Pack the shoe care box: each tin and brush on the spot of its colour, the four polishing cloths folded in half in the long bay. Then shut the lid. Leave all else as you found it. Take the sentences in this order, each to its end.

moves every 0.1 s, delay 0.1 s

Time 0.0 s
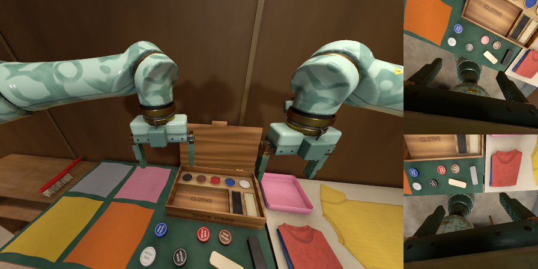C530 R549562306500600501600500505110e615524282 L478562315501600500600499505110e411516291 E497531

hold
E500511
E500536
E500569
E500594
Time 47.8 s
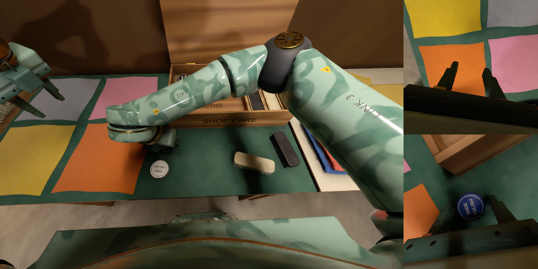C560 R471606304507595531598499478072e535536304 L402567309480598506531500595049e368516249 E497560

R500503499
hold
hold
R500500500500500501488
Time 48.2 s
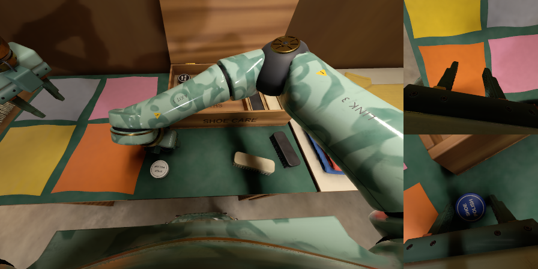C560 R471608304507595531598500478072e535537304 L402567309480598506531500595049e368516249 E497560

hold
R501499499500500500500
hold
hold
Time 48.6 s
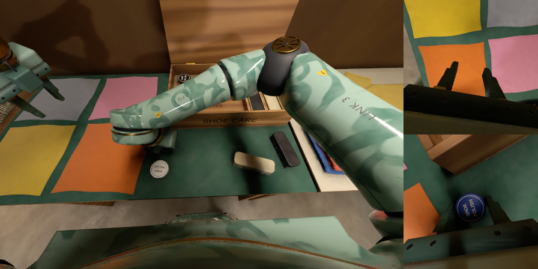C560 R471608304507595530598500478060e535538304 L402567309480598506531500595049e368516249 E497560

R500500500500500500488
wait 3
R500500500500500500492
hold
hold
R501495500
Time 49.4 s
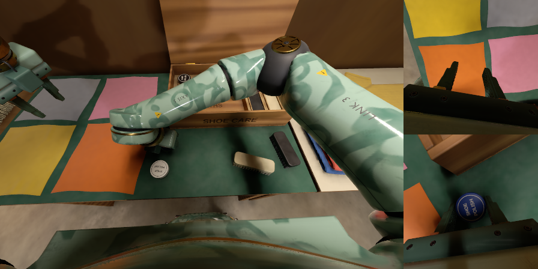C560 R471608304507595530598500478055e535538304 L402567309480598506531500595049e368516249 E497560

R501488500
R502476499
R503466498
R504457499
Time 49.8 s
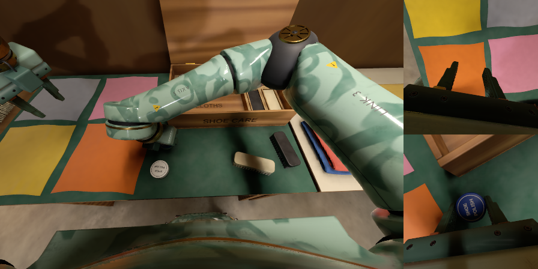C560 R472599304506595531598500478055e536531305 L402567309480598506531500595049e368516249 E497560

R506452501
R513455509500501500500e516472501
R522462518500503499500e525479503
R530476528500504499500
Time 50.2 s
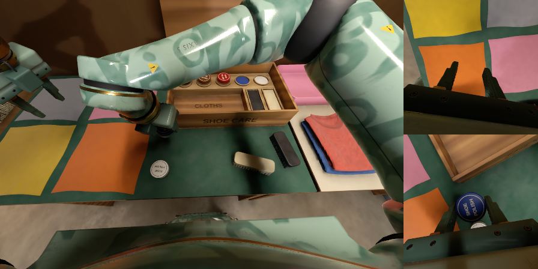C560 R476583306507595531597501478055e540522305 L402567309480598506531500595049e369516250 E497560

R534489533500504500500
R536497536500504500500
R537498537500505500500
R537498537500505499500
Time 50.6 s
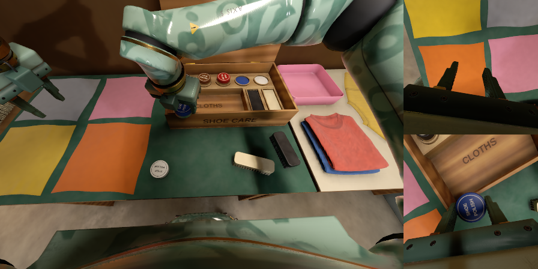C560 R490578320508595530596500472055e555518307 L402568309480598506531500595049e368516249 E497560

R537498536500505499500
R536499536501504500500
R537500536501504500500
R537501536500504500500e526506498
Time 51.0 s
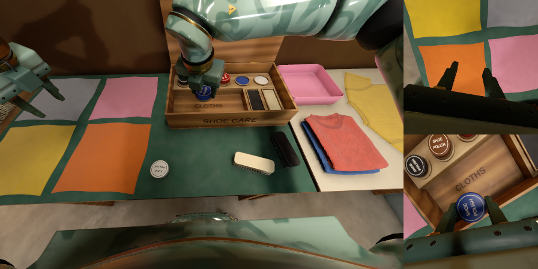C560 R505578335510595529594500466055e568518306 L402568309480598506531500595049e368516249 E497560

R537503536500504500500
R536505535501504500500
R536505535501503500500
R536506535501503500500
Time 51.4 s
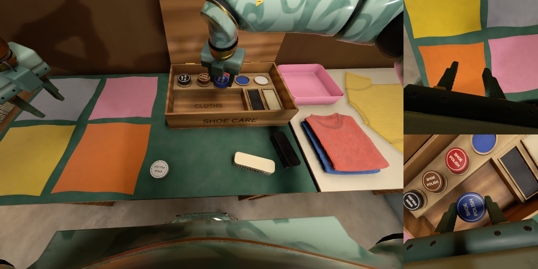C560 R520579350512595528592500460055e578520305 L402567309480598506531500595049e368516249 E497560

R537507535500503500500
R537507535500503499500
R536506534501503500500
R532505531501503500500
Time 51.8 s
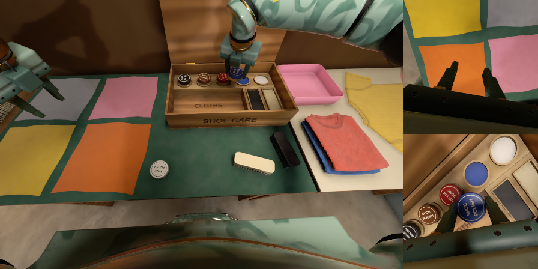C560 R536582365513595527590500457055e584523304 L402567309480598506531500595049e368516249 E497560

R528504527501502500500
R519503519
R512501511501501500500
R505500504
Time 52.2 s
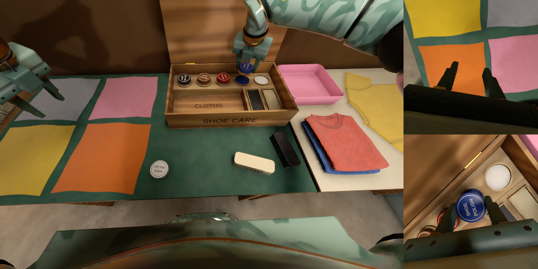C560 R547584375514595528589500454055e585526304 L402567309480598506531500595049e368516249 E497560

hold
hold
hold
R500499500
hold
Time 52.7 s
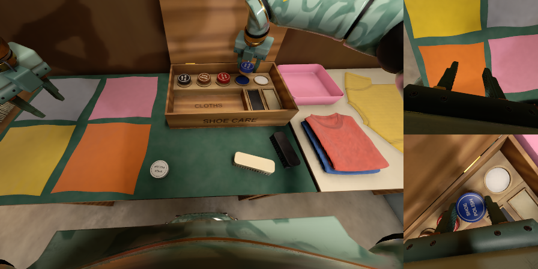C560 R547584376514595528589501454055e585526304 L402567309480598506531500595049e368516249 E497560

R500500499
R499501499
R500503499
R500505500
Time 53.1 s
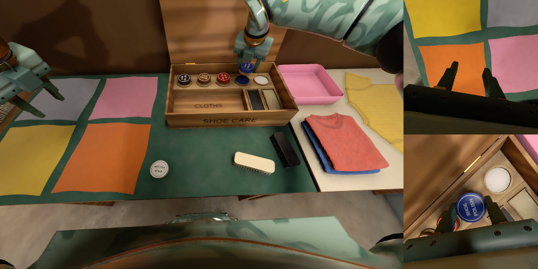C560 R547585376514595528589501454055e585526305 L402567309480598506531500595049e368516249 E497560

R500505499
R499505499
R499505499
R500505500
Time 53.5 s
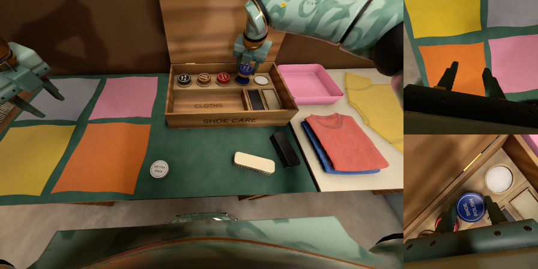C560 R547588376514595528589500454055e585528305 L402567309480598506531500595049e368516249 E497560

R500505500
R500505499
R499505499
R500505499
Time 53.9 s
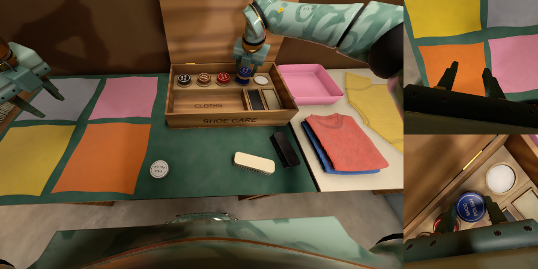C560 R547590376514595528589501454055e584529305 L402567309480598506531500595049e368516249 E497560

R500505499
R500505499
R500505499
R500505500
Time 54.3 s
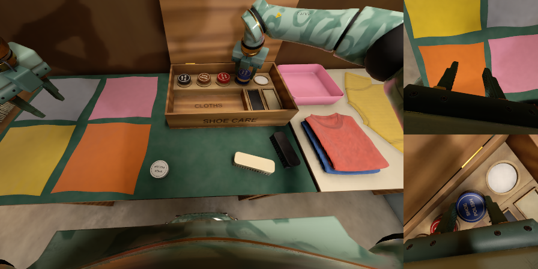C560 R547592376514595528589500454055e584530305 L402567309480598506531500595049e368516249 E497560

R500505500
R500505499
R500505499
R500505499
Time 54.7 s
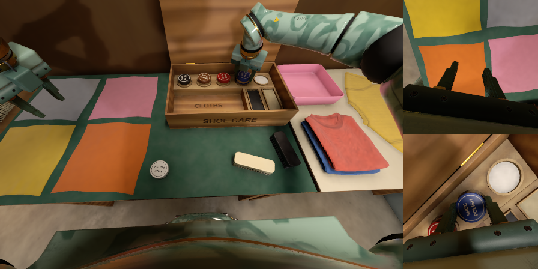C560 R547595376514595528589501454055e584532305 L402567309480598506531500595049e368516249 E497560

R500505499
R500505499
R500499500
hold
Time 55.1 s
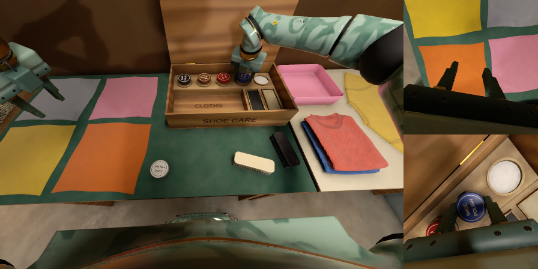C559 R547596376514595528589500454055e584532306 L402567309480598506531500595049e368516250 E497560

hold
hold
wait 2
R500499499500500500510
hold
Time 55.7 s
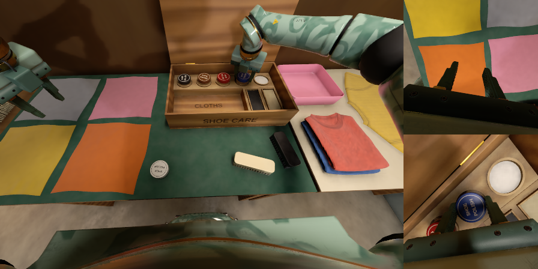C560 R547596376514595528589500454055e584532305 L402567309480598506531500595049e368516249 E497560

hold
hold
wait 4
R500495499
R500488499
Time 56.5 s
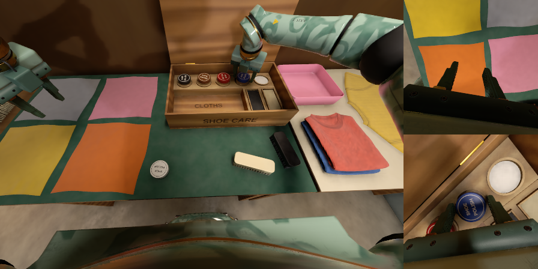C560 R547596376514595528589500454065e584532305 L402567309480598506531500595049e368516249 E497560

R500475498
R499466495
R492462486
R483467476500499500500
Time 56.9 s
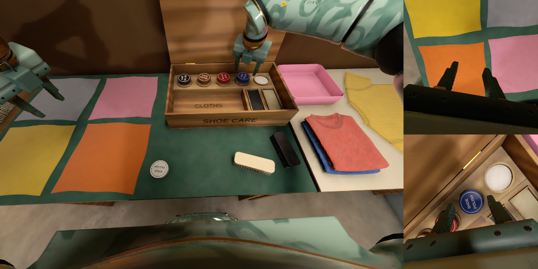C560 R546585374514595528589501454065e585527304 L402567309480598506531500595049e368516249 E497560

R475479468500498499500
R470491462499497499503
R467498459499496500500
R466499458499497500503
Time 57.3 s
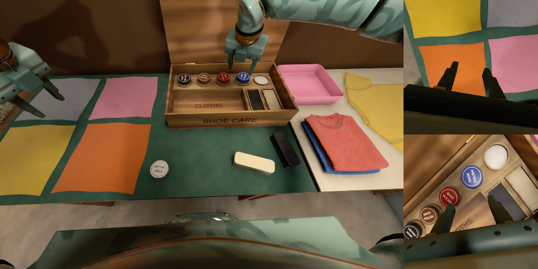C560 R535577361514595528590500457068e586520303 L402567309480598506531500595049e368516249 E497560

R466499458499497500500
R466500458499497500500
R466500459500497500500
R466500459500497500500e481501505
